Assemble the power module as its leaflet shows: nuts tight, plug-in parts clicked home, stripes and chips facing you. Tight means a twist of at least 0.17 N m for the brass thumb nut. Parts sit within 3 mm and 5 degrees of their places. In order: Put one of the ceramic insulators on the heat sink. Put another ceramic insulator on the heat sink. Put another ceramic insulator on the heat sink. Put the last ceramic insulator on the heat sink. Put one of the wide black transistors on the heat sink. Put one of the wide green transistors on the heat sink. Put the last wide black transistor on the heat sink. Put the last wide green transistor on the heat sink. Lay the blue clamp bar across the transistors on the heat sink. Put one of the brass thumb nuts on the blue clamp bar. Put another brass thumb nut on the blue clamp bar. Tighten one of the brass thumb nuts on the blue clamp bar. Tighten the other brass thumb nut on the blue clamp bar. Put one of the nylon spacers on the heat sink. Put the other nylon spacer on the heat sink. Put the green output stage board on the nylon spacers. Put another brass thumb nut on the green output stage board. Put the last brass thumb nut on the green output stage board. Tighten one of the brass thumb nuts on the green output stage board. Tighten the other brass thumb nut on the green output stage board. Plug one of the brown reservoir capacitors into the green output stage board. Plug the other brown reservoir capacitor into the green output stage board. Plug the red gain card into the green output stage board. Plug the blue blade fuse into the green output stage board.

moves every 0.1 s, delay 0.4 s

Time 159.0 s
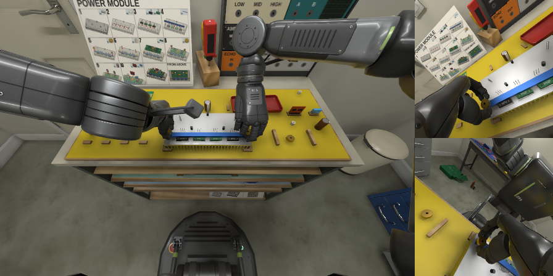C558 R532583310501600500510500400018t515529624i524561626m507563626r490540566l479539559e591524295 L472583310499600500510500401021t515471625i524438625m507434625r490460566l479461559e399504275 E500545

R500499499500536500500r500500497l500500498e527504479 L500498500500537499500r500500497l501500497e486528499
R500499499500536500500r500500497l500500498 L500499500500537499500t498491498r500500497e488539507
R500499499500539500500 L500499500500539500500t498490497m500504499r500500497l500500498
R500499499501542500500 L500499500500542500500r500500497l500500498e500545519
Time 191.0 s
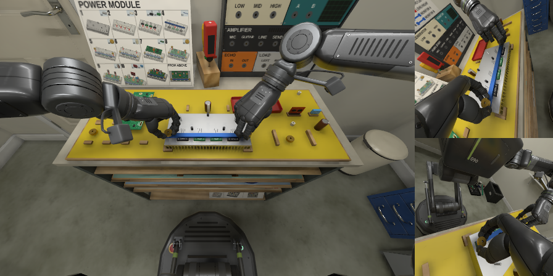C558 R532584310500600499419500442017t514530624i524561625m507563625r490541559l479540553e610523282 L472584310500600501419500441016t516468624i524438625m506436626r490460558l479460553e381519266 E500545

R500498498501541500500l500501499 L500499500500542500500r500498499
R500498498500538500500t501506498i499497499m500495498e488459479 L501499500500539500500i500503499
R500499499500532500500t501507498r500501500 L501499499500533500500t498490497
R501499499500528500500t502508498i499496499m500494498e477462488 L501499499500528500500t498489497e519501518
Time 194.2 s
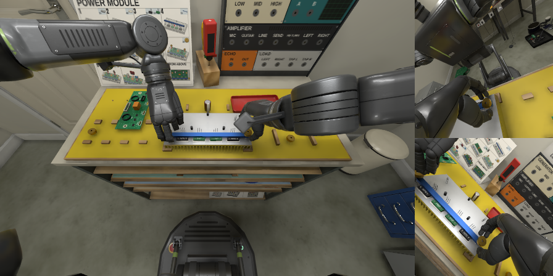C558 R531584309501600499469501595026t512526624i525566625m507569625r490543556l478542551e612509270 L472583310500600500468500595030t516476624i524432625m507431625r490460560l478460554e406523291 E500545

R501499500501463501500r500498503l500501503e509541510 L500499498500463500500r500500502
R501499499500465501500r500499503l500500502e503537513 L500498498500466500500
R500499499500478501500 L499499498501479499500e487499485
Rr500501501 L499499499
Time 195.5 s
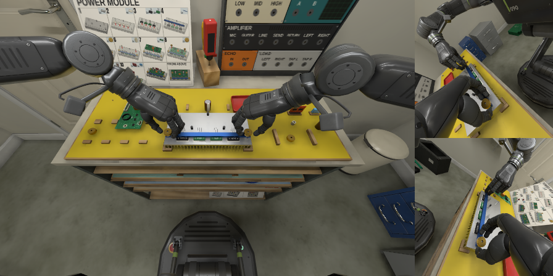C558 R532583310499600500402499521029t515525625i524569625m507569625r490540565l478539559e624532269 L471583310501600500402500520029t515475624i524432625m507432625r490460566l478461559e387520274 E500545

Ri500494500 L500499499500501500500i500505500m500500499
R500499499500501500500t501505499i500499500m500497499 L500499499500501500500t500498499i500501500m500501499
R500499499500502500500t502515496i499495498m499492497r500500498l501500499 L499499499500502500500t501486497i499504499m499506498r500500499l500500499
R500499499500504500500t502522493i498492497m499489496r500500497l501500497 L499499499500504500500t501480495i498508497m499510497r500500497l501500497
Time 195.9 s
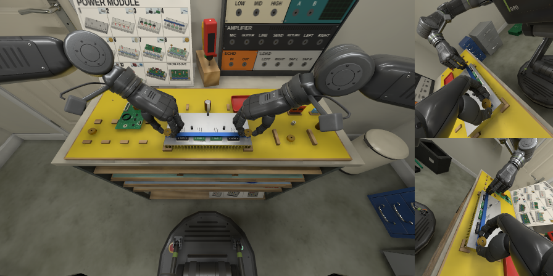C558 R532583309500600500402500521020t515530625i524564626m507566626r490540566l478539559e624532269 L472583310501600500402500520021t515472625i524436625m507436625r490460566l478461559e387520274 E500545

R500499499500508500500i498491497 L500499499500508500500t501484496i499507497m500508497
R499499499501512500500t503521493m500489496r500500497l501500497 L500499499500512500500t501483495i499509497m500509496r500500497
R499499500501514500500r500500497 L500499499500514500500i499508497r500500497l501499498
R500499500500515500500t505523492i499491497m499488495l500500498 L500499498500515500500l501500498
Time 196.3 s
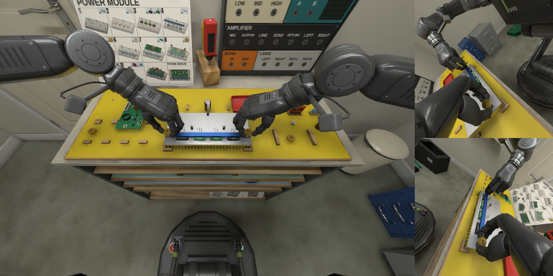C558 R532583309500600500403500523017t515531625i524561626m507565626r490540566l479539559e624532269 L472583310501600500403501523019t515471624i524438626m506438625r490460566l478461559e387521274 E500545

R500499500500516500500t506525490i498490496m499486494r500500497l500500498 L500499498500516500500r500500497l500500498e510502511
R500499500500516500500t507527490i498489496m499485494l500500498 L500499499500515500500t499481493m500509496r500500497l500500498
R499498500501515500500t508527490r500501497l500501498 L500499499500515501500t500479493i498509497m500510496l500500498
R499498500501515500500l500501498 L500499499500515500500t500477491i498510496m500511495r500499497l500499498
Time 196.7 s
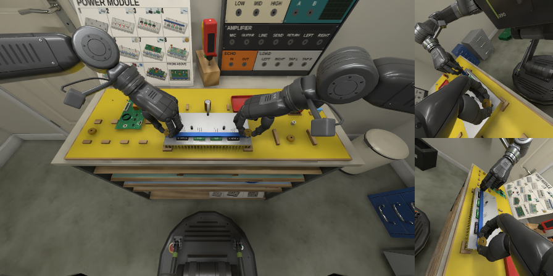C558 R532583309500600500407500537016t513532625i524560625m507565626r490540562l479539556e624530268 L472583310501600500407501537016t516470624i524439625m506439625r490460562l479461556e389522277 E500545

R500498501500516500500 L500499498500515500500t500476491i498511496m500512495
R500498501500516500500t511527489r499501499l500501499 L500499498500515500500l500499499e511499509
R500498501500516500500 L500499499500515500500t499476491r499499499l500499499
R500498501501515500500 L500499499500515500500
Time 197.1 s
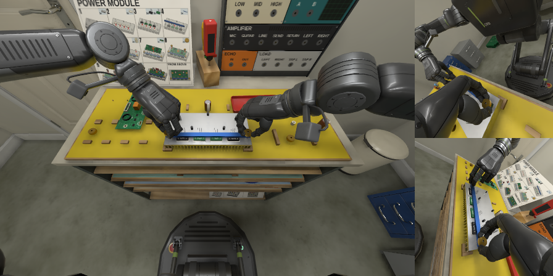C558 R532583309500600500418500557014t510532624i525559625m506564626r490540559l479540553e624529267 L472583310500600500418500557016t517470624i524439625m506439625r490460559l479460553e393524282 E500545

R500498501501515499500t512527490i497490496r500501499l500501499 L499499499500515500500
R500498501500516499500 L499499499500515501500r500498499
R500498501500516500500e491490507 L500499499500515501500e513499509
R500498501500515500500t513528489m499485493r500502499 L500499499500514500500
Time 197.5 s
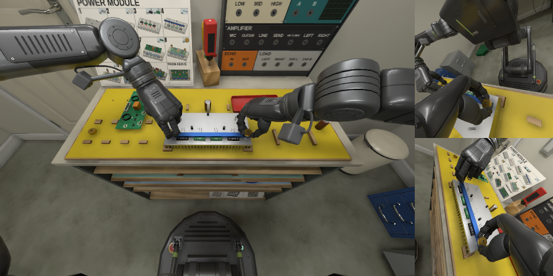C558 R531583309499600500432500573014t510533624i525559625m506564626r490541557l478541552e623527267 L472583310501600500432500573015t517470624i524440625m506439625r490459557l478459552e397524285 E500545

L499499499500509500500
R501498501501504499500 Lt497476491i498510497
Rt515528489i496490496
hold
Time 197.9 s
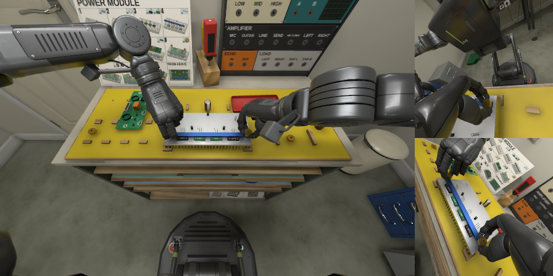C558 R531583309499600500449500586014t510532624i525558625m506564626r490542556l478542551e621524270 L472583310500600500449500586015t517469624i524439625m506439625r490457556l478459551e401525289 E500545

Rt511520494i497492497m500489496 Lt498483494i499507497m500508496
R501498501t503506499i500497499m500497499 Lt499495499i500502499m500503499
Rt500499500i501500500m500501500 Lt500501500i500499500m500499500
Rt500499500i501501500m500501500 Lt500501500i500499500m500499500
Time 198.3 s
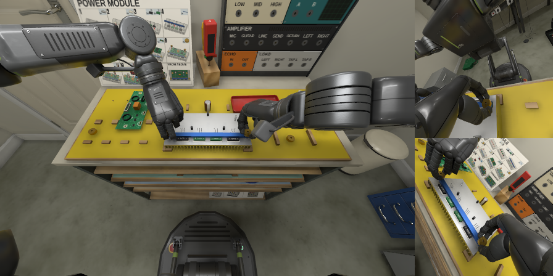C558 R531583309500600500455500589014t510533624i525559625m506564626r490543556l478542551e619523271 L472583310500600500456500590015t517469624i524439625m506439625r490457556l478459551e403525290 E500545

Rt501499500i500502500m500502500 Lt500502500i500498500m500498500
Rt501498500i500503500m500502500 L500499499t500502500i500497500m500498500
Rt502494500i500507500m500506500r500499502l500499501 Lt499505499i500495500m500494499r500501502l500501502
Rt504493500i499508500m500504500r500498504l500498504 Lt499503500r500502504l500501503
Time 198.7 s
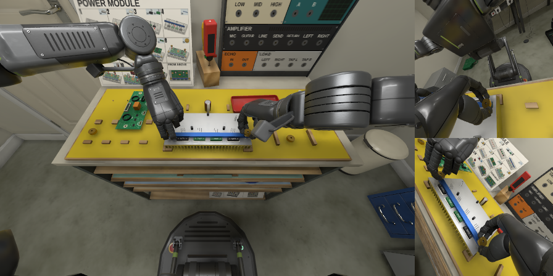C558 R531583309500600500455500590016t509531624i525559625m506565626r490543556l478542551e619523271 L472583310500600500456500590018t517471624i524438625m506438625r490457556l478459551e403525290 E500545

Rt504496500i498506500m501501499r500496505l501498506 Lt498502500i500497500m500496500r500504505
Rt503499500i498502500r500498506l500499504 Lr500501506l501501505
Rt502501500i499500500r500500504l500500502 Lr500500504
Rr500501503l500500502 Lm500501500r500499503l500500503
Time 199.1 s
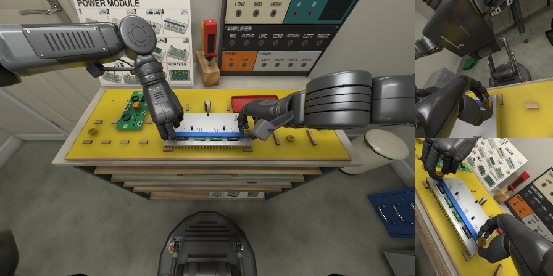C558 R531583310500600500456500590023t510528625i526563625m506568626r490543556l478542551e619523271 L472583310500600500456500590024t517474624i524435625m506435625r490457556l478459551e403525290 E500545

Rr500500502 Lr500500502l500500502
Rr500500502 Lr500500502
Rr500500502l501500501
Lr500501501l500500501
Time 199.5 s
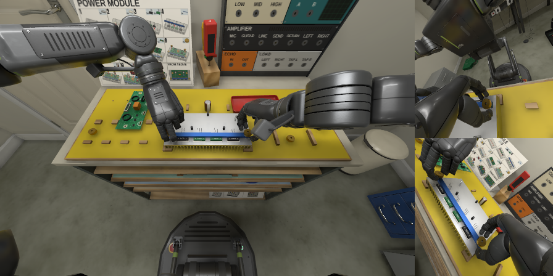C558 R531583310500600501456500590030t514524625i524569625m506569625r490540563l478540556e619523271 L472583310500600500456500590030t515476624i524432625m506430625r490459563l479460557e403525290 E500545

hold
Rl500499501
hold
R500499499500496500500 L499498499500496500500
R500499499499482500500 L499499499500481500500e486498490
R500499499499468500500 L499499499501467500500
R501499499500461500500 L499499499501461500500
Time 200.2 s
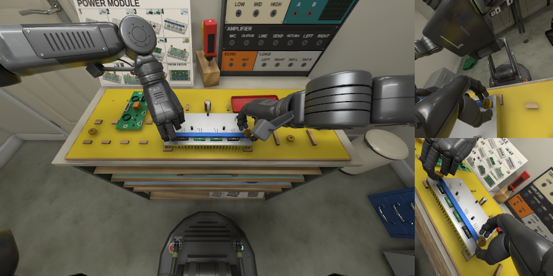C558 R531583310500600500456500590030t515524625i524569625m507569625r490541566l479539559e619523271 L472583310500600500456500590029t515476624i524432625m506431625r490460566l478460559e403525290 E500545

R501499499501459501500 L499499499500460500500e475495475
R501499499501460501500 L500499499500461499500
R501499500500462500500 L500499499500462499500e481489475
R500499500500475500500 L500499498500475499500
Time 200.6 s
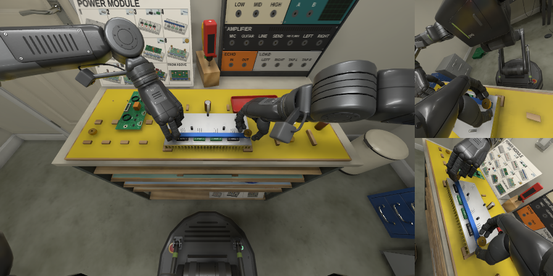C558 R531583310501600499436501577030t515524625i524569625m507569625r490541566l478539559e622526268 L472583310500600500435500576029t515476624i524432625m506431625r490460566l478460559e398525286 E500545

R499499499500489500500
L500499499
hold
L500499499500500500500
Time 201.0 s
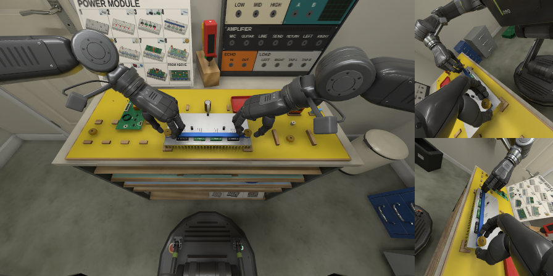C558 R532583310500600500403500525030t515524625i524569625m507569625r490541566l478539559e624531268 L472583310500600500403500524029t515476624i524432625m506431625r490460566l478460559e388521276 E500545

hold
Rt500506500i500496500m500495500 Lt500495500i500504500m500505500
hold
Rt500506500i500495500m500495500 Li500504500m500505500
R499499499500501500500t500505500i500495500m500495500 Lt500496500i500504500m500505500
Rt500500499i500495500m499500500 L500499499500501500500t500501500i500504500m500501500
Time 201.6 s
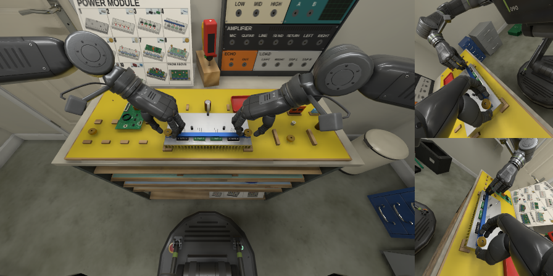C558 R532583310500600500402500521029t515525625i524569625m507569625r490541566l478539559e624532269 L472583310500600500402500521029t515476624i524432625m506432625r490460566l478460559e387520274 E500545

R500499499500501500500t500500499i500495500m500501500 Li500504500m500500499
R500499499501502500500t501508498i500498499m500497499 L500499499500502500500i500505500m500499499
Rt502519495i499494498m500491497r500500498l501501498 Lt500495499i499501500m500503499
R500499499500504500500t502521494i498493497m499490496r500500497 L500499499501505500500t501486497i498505498m500508498r500499498l501500498
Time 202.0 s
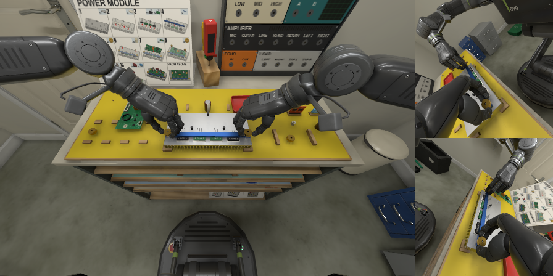C558 R532583310500600500402500522020t515529625i524563625m507564626r490541566l478539559e623532269 L472583310500600500402500521020t515471625i524437625m506437626r490460566l478460559e387521274 E500545

R499499499500510500500t502521493i498492497l501501497 L499499500501510500500t501485497r500500497
R499499499500514500500t502521493i498491497m500490496r500500497 L499499500500513500500t501484495i499507497m500508497r500500497l501500497
R500499500500515500500r500500497l500500498e500492496 L500499500500514500500t501482494i499508497m499509496r500500497
R500499500500515500500r500500497l500500498 L500499499500515500500t500482494i499510497m499510496r500500497l501500498
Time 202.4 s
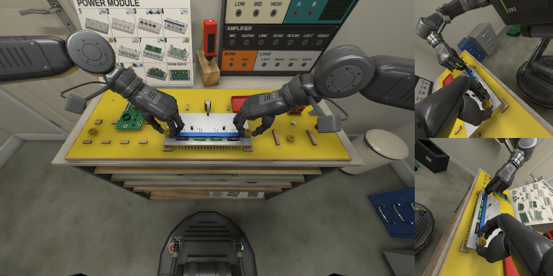C558 R532583310500600500403500524017t515530624i524562625m506563625r490541565l479539558e624532269 L472583310500600500403500523019t515472624i524439626m506437625r490460566l478460559e387521275 E500545

R500499500500515500500r500500497l500500498 L500499499500515500500t499482494r500500497l500500498
R500499500500515500500t504524492i499492497m499488495l500501498 L500499499500515500500t498481494r500500497l500500498
R500499501501515500500t506526490i499491496m499486494r500501497l500501498 L500499499500515501500t498479492i498511496m500511495l500500498e510501510
R500499501501515500500t507528489i498490496m498485493l500501498 L500499499500515501500t497476491m500511495r500499497l500499498
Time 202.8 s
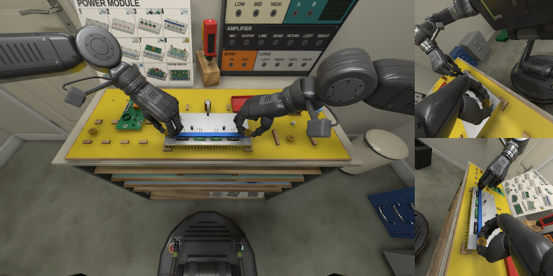C558 R532583310500600500409500542016t514531624i523561625m507564625r490541561l479540555e624530268 L472583310500600500409500541016t518469624i524440625m506438625r490460562l479460556e389523278 E500545

R500498501500515500500l500501498 L500499499500515500500t497474490i497513495m500512495l500499498
R501498501500516500500t508528489m498484493r499501498 L500499499500515500500t496475490l500499498e511500509
R501498501501516500500e494492503 L500499500500515500500r499499499
R501498501501516499500 L500499500500515500500t495475490l500499499
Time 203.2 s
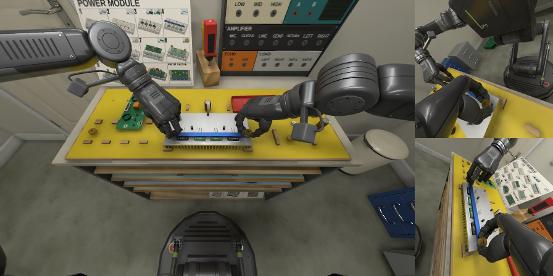C558 R531583309500600500420500560015t512532624i524559624m508564625r490541558l479541553e624528267 L472583310500600500420500560014t519469624i524440625m505439625r490460559l479460554e393524282 E500545

R501498502500516499500t511528489i499493498r500501499 L500499499500516500500
R502499502500516500500 L500499499500515500500r500498499
R502498502500516500500 L501499500500515501500
R501498501500513500500t513528488m499482492 L501499500500513501500t493475490
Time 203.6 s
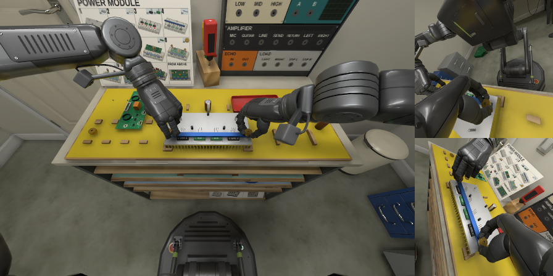C558 R531583309499600500435500576014t510532624i523557624m507565626r490542556l478542551e623526268 L472583310501600500435500576014t519468624i523440625m505439625r490459557l478459551e397524286 E500545

hold
R501498501501503499500 L500499499
Rt515528489i497493497 Le502496500
Lt491475489i499513495
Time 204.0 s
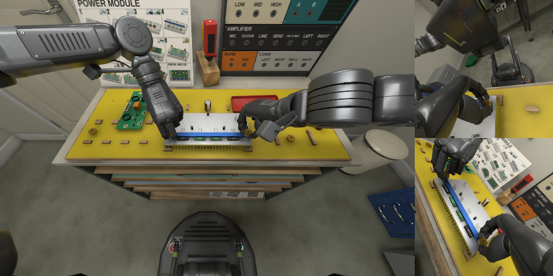C558 R531583310499600500452500588013t509533624i524557624m506565626r490543556l478542551e620523270 L472583310500600500453500588014t520469624i523440625m505440625r490457556l478458551e402525289 E500545

hold
Rt516528489
Rt510516495i499496498m500490496 Lt494486495i498506498m501506497
Rt501502500i500499500m500499500 Lt500499500i499500500m500501500
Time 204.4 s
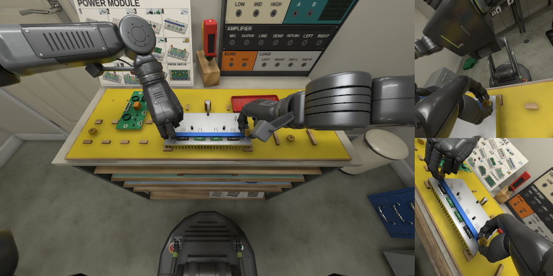C558 R531583309500600500456500590013t509533624i524557624m505565626r490543556l478542551e619522271 L472583310500600500455500590014t519468624i523440625m505440625r490457556l478458551e403525290 E500545

Rt500499500i500501500m500501500 Lt501501501i499498501m500500499
Rt500499500i500502500m500502500 Lt500502500i499498500m500499500
Rt501499500i500503500m500502500 Lt499502500i499498500m500498500
Rt501498500i500503500m500503500 Lt499502500i500497500m500498500
Rt503494500i500507501m500505500r500498502l500499501 Lt498505500i500493500m500494500r500501502l500501501
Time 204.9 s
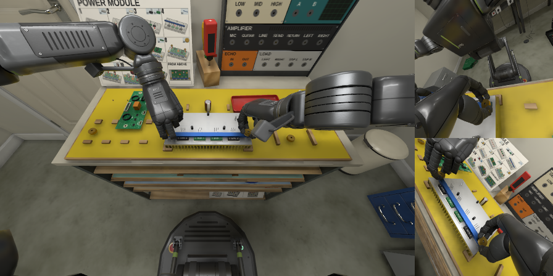C558 R531583309500600500456500590014t509532624i524558624m505565626r490543556l478542551e619522271 L472583310500600500456500590015t519469624i524440625m505439625r490457556l478458551e403525290 E500545

Rt505494500i499508501m501502500r500498506l500499503 Lt497504500i500494500m501495500r500502506l501502505
Rt505496500m501500499r500499505l500499503 Lt497502500r500501505l500501504
Rt503499500i499502500r500500503l501498506 Lt497500500i500499500r500501503l501502504
Rt502501500r500500505l500499503 Lr500500502l501502503
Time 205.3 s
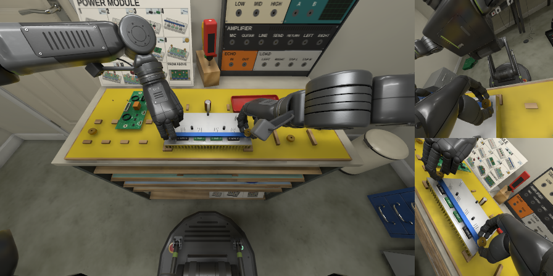C558 R531583310500600501456499590021t508529624i525562625m505568626r490543556l478542551e619522271 L472583310500600500456500590020t520472624i524437625m505437625r490457556l478458551e403524290 E500545

Rl500500503 Lr500500502l501501503
Rr500500504l500500502 Lr500500502
Rr500500502l501499502 Lr500500502
Rl501500501 Lr500500502l500500501
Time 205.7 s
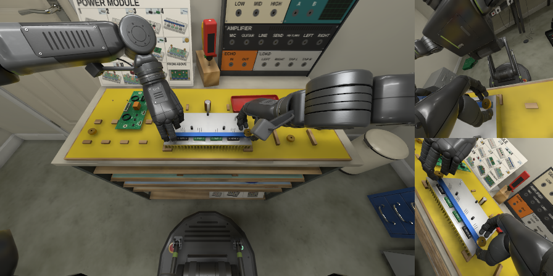C558 R531583310500600501456500590030t513524624i524569626m506569625r490541561l478541554e619522271 L472583310500600500456500590029t517475624i524431625m506432625r490459561l478460555e403524290 E500545

Rl501500501 L500498499l500500501
hold
Lr500501501
hold
L499499499501493500500
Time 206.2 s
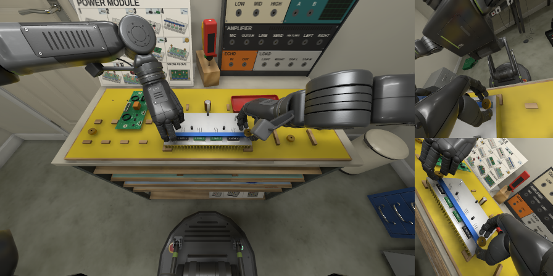C558 R531583310500600501456500590029t515525624i524569625m506569625r490540566l479539559e619522271 L472583310500600500456500590029t515475624i524431625m506432625r490459564l479461558e403524290 E500545

L499500499501477500500
L499500499500464499500e473498481
L499499499500458499500
L499499499500458500500e474493474
